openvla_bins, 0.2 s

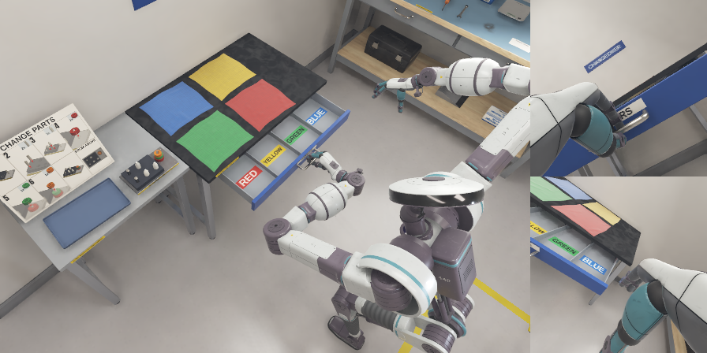R 601 -364 1704, -7 54 84, -75 -58 31, 119, tips 21 -14 152, 30 130 154, 6 130 155. L 239 -76 1736, -58 -4 82, 49 78 38, 4, tips 22 -47 152, 29 -71 153, 6 -71 154. Base. Camera 2158, 7 -54 -84

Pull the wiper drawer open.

128 128 128 128 128 128 255 128 128 128 128 128 128 128 128 128 132 131 126 128 128 128 0 128 128 128 128 128 128 128 128 128 128 128 128
